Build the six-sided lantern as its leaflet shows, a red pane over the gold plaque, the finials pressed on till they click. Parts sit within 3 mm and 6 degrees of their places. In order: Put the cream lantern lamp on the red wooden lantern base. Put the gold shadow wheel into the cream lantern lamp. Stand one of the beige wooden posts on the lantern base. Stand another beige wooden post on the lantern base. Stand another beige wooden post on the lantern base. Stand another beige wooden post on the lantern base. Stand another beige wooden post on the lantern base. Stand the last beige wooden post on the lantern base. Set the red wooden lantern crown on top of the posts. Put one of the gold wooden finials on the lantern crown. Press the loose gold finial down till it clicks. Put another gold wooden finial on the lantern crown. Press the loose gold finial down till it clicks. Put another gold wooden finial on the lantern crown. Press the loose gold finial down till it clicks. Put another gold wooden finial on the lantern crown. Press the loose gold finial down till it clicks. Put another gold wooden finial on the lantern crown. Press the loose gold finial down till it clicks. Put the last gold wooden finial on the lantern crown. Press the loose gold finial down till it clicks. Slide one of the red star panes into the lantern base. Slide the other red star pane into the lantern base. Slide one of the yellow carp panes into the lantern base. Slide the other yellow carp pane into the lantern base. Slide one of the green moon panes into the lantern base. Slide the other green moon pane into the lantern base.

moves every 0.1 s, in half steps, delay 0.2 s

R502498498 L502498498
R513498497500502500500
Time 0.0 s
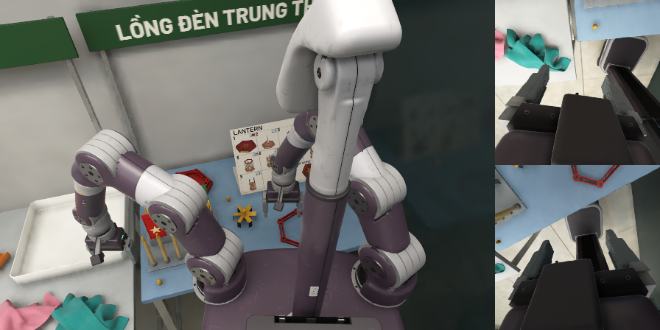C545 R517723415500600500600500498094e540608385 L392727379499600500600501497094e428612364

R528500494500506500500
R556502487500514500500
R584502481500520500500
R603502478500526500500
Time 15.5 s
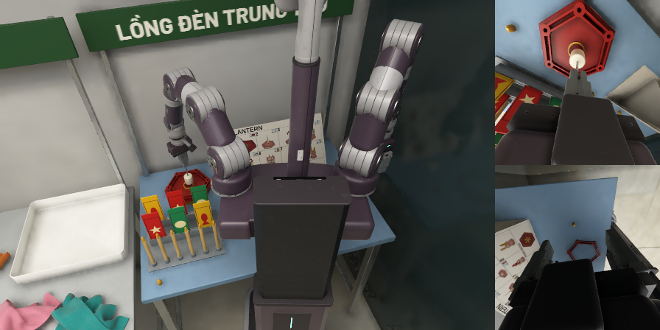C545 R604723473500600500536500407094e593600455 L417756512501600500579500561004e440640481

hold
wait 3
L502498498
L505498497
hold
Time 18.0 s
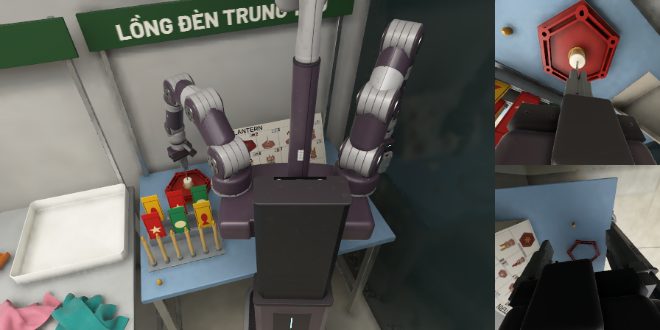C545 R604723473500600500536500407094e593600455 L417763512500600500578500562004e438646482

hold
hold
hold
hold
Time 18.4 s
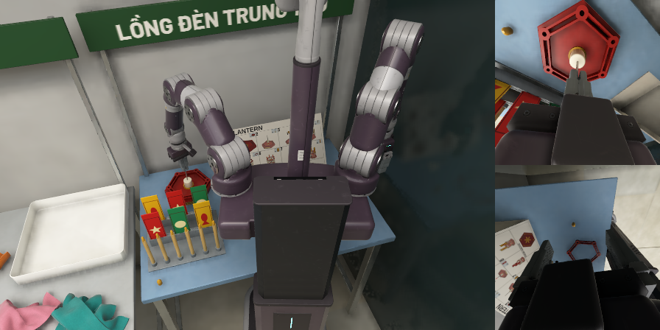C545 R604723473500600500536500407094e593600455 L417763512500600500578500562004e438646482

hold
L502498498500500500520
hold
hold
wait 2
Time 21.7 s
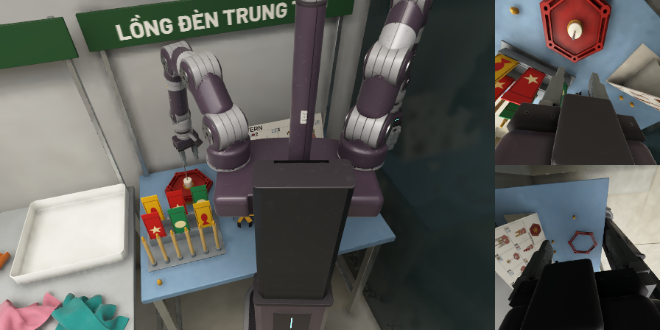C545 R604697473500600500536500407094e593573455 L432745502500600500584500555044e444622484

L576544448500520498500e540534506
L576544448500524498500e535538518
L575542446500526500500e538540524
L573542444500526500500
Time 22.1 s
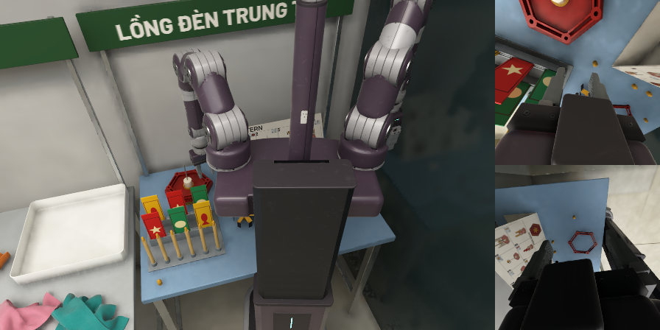C545 R604697473500600500536500407094e593573455 L448755491500600500591500541044e452629486

L573542444502528498500
L573542444502532498500
L571542443500536500500
L567540444500540500500
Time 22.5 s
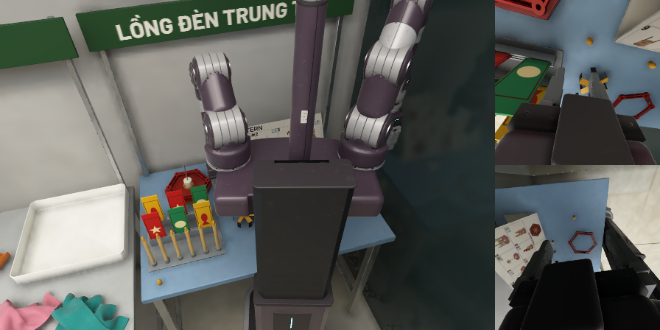C545 R604697473500600500536500407094e593573455 L465765479500600500598500521044e465640489

L560534449500540498500
L547528459500534498500
L532518472500524498500
L520510482500516498500
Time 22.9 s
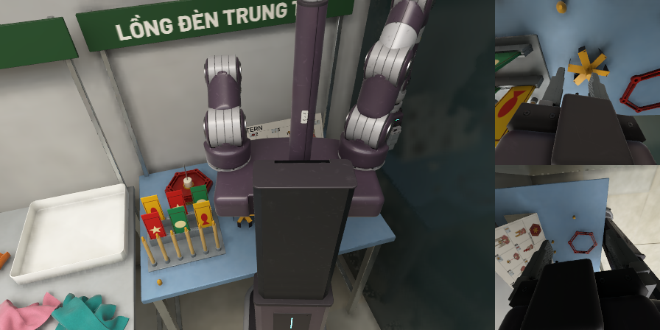C545 R604697473500600500536500407094e593573455 L478773469499600500600501496044e478649489

L508504491500508498500
hold
hold
hold
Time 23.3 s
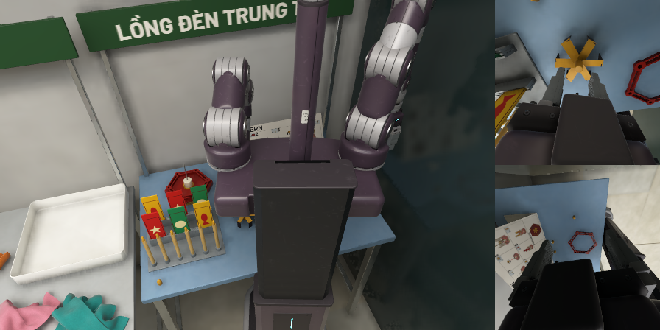C545 R604697473500600500536500407094e594573455 L483776465500600500598500483044e485652487

L500500498
hold
L502504500
L501506504
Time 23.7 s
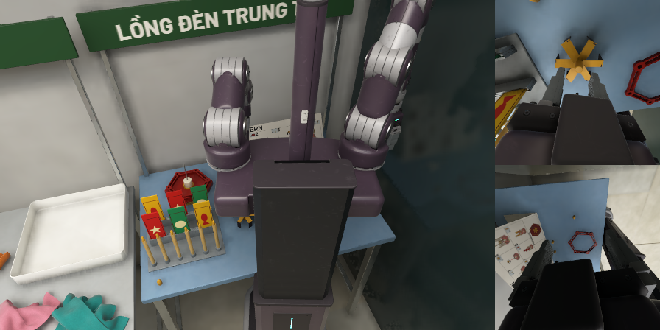C545 R604697473500600500536500407094e594573455 L483776465500600500598500483044e485653487

L501506504
L502508502
L502508500
L502508500
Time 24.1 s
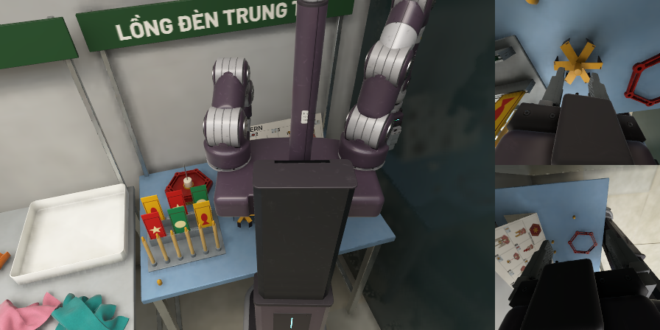C545 R604697473500600500536500407094e594573455 L483777466500600500598500483044e486654487

L502508500
L500508500
L498508500
L498508498
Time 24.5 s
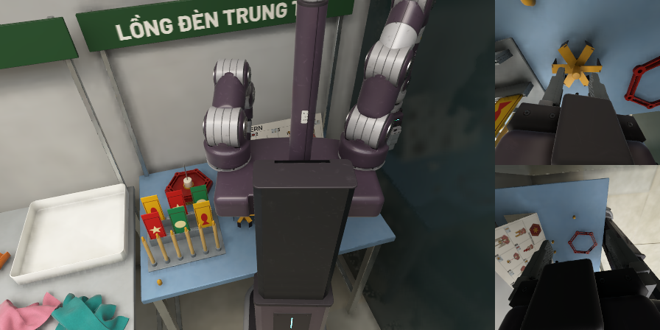C545 R604697473500600500536500407094e594573455 L484780467500600500598500483044e487656487

L498508498
L500508498
L500508498
L498508500
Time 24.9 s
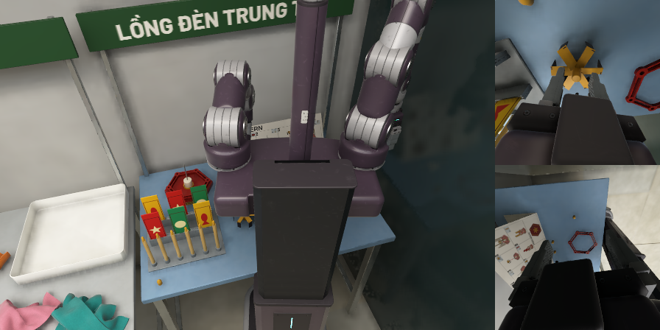C545 R604697473500600500536500407094e594573455 L484781467500600500598500483044e486657487

L498508500
L500506498
hold
L498498498
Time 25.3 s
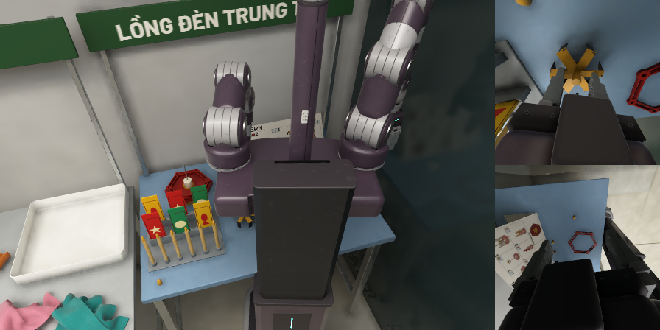C545 R604697473500600500536500407094e594573455 L484784467500600500598500483044e486659487

hold
hold
hold
hold
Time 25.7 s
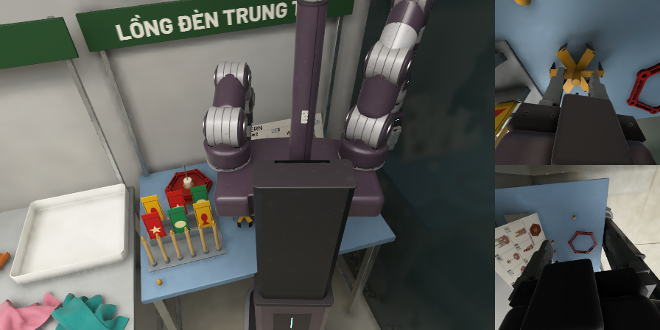C545 R604697473500600500536500407094e594573455 L484784467500600500598500483044e486660486

L498500498
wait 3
L498498498500500500460
L498498498500500500460
L498500500500500500465
hold
hold
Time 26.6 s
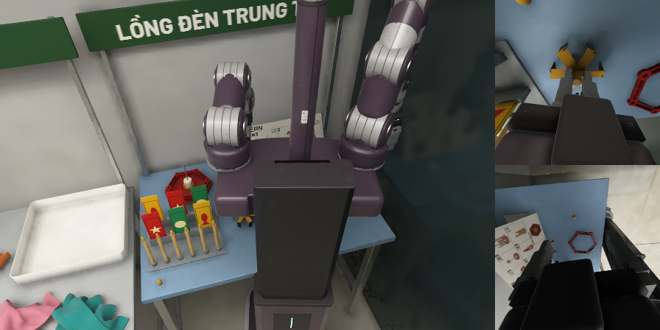C545 R604697473500600500536500407094e594573455 L484784467500600500598500483014e486660486

L500500498
hold
hold
hold
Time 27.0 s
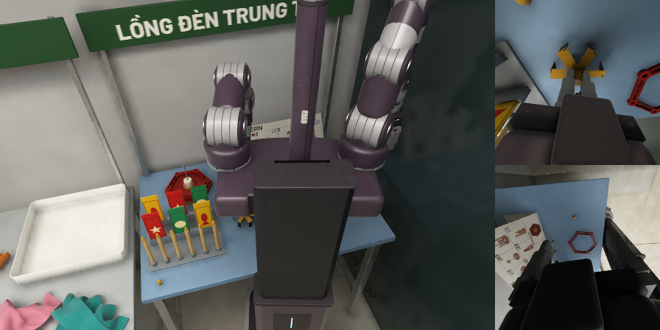C545 R604697473500600500536500407094e594573455 L484784467500600500598500483014e486660486

hold
L498486500
L493472503500496500500
L477458514500482500500
L458448526500470500500
L443438539500462500500
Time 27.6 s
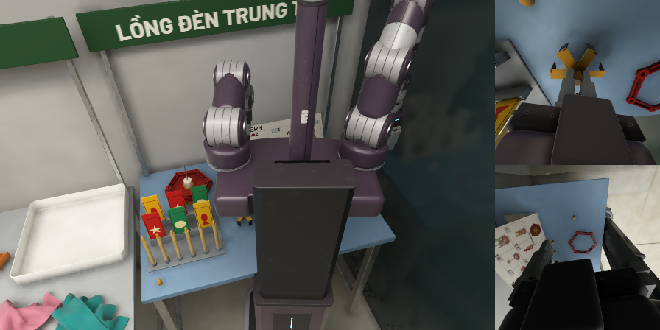C545 R604697473500600500536500407094e594573455 L482780467500600500599500485014e483654488

L433434547500458500500
L427434548500460502500
L425436548500462502500
L425436548500466502500
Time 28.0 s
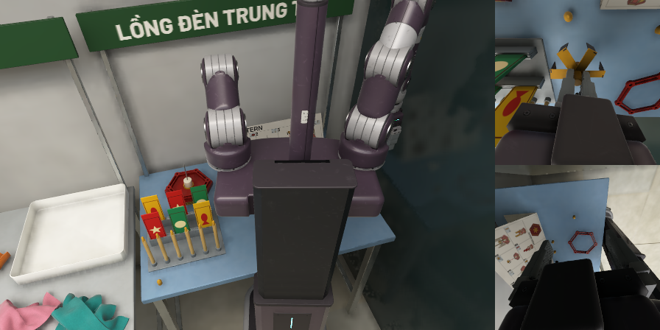C545 R604697473500600500536500407094e594573455 L470766476501600500599499514014e465638489

L425436548500468502500
L421438547500470502500
Re500500498 L419442546500474500500e449446491
Re500500498 L421450547500478500500e446454513
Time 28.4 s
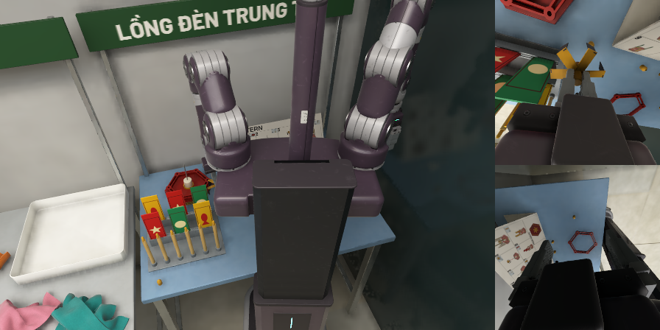C545 R604697473500600500536500407094e594573455 L453752487500600501592499538014e452624485

L425458546498480500500
L422466551500482500500
L418472559502482500500
L423482556500486500500
